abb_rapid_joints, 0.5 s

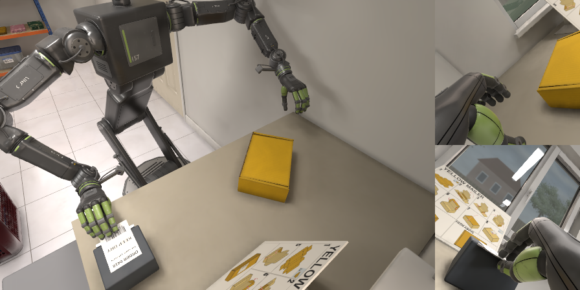R joints 4 72 -54 99 -71 -66 143, 466 -466 878, 84 -24 -49, 47 -13 87, 2, tips 15 39 125, 21 56 126, 4 56 126, -13 53 123, -28 51 110. L joints 97 55 -124 84 -12 4 108, 624 274 942, 35 -21 -91, -80 45 -41, 66, tips 15 -6 124, 21 -87 125, 4 -88 125, -13 -88 122, -27 -90 109. Torso joints 440. Base. Camera 872 -531 1460, -46 58 -67, 79 62 0
T_ROB_R: MoveAbsJ [4.4,71.9,-54.1,98.5,-70.9,-65.9,142.9], vmax, fine, tool0;
T_ROB_R: g_MoveTo 1.9;
T_ROB_R: Set_thumb [14.9,38.9,125.1];
T_ROB_R: Set_index [20.9,55.7,126.2];
T_ROB_R: Set_middle [3.6,55.9,126.1];
T_ROB_R: Set_ring [-13.4,52.8,123.1];
T_ROB_R: Set_little [-27.7,51.4,109.7];
T_ROB_L: MoveAbsJ [97.3,54.9,-124.5,84.0,-11.6,3.5,108.3], vmax, fine, tool0;
T_ROB_L: g_MoveTo 66.2;
T_ROB_L: Set_thumb [15.0,-5.9,124.3];
T_ROB_L: Set_index [21.2,-86.6,124.8];
T_ROB_L: Set_middle [4.2,-87.6,125.1];
T_ROB_L: Set_ring [-12.7,-87.8,121.9];
T_ROB_L: Set_little [-27.4,-89.9,108.9];
Set_torso [440.4];
Set_base [0.0,0.0,0.0];

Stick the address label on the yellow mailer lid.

T_ROB_R: MoveAbsJ [4.2,73.1,-53.8,100.0,-69.9,-66.0,142.4], vmax, fine, tool0;
T_ROB_R: g_MoveTo 0.0;
T_ROB_R: Set_thumb [15.8,50.3,120.3];
T_ROB_R: Set_index [20.4,45.8,123.1];
T_ROB_R: Set_middle [4.3,50.4,123.9];
T_ROB_R: Set_ring [-12.6,49.5,121.2];
T_ROB_R: Set_little [-27.5,49.5,109.6];
T_ROB_L: MoveAbsJ [97.3,55.0,-124.5,84.1,-11.7,3.5,108.3], vmax, fine, tool0;
T_ROB_L: g_MoveTo 65.8;
T_ROB_L: Set_thumb [15.1,-6.0,124.3];
T_ROB_L: Set_index [21.2,-86.8,124.8];
T_ROB_L: Set_middle [4.0,-87.5,124.9];
T_ROB_L: Set_ring [-12.7,-87.9,121.9];
T_ROB_L: Set_little [-27.3,-90.2,109.4];
